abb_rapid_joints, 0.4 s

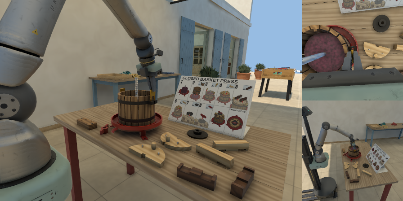R joints 11 19 17 106 -10 38 11, 581 29 231, 31 1 -95, 1 -100 -1, 5. Torso joints 462. Base. Camera -27 -483 361, 74 63 -23, 65 -76 1
MoveAbsJ [10.6,19.3,16.7,106.5,-10.2,37.5,10.7], vmax, fine, tool0;
g_MoveTo 5.0;
Set_torso [461.8];
Set_base [0.0,0.0,0.0];

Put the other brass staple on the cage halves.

MoveAbsJ [10.3,20.1,16.4,107.1,-10.5,36.5,11.0], vmax, fine, tool0;
g_MoveTo 0.0;
